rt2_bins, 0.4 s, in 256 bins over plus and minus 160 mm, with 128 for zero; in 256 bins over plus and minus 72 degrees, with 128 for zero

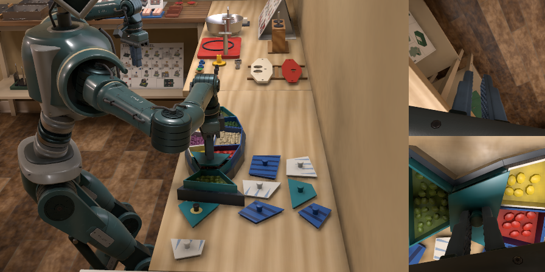R 335 -282 91, 0 0 -100, 22 98 0, 16. L 306 323 181, 0 1 -100, -36 93 1, 12. Base. Camera -176 -1565 847, 32 83 -45, 92 -38 -4

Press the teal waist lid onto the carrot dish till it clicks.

0 129 129 125 128 128 128 255 128 128 128 128 128 128 226 128 128 128
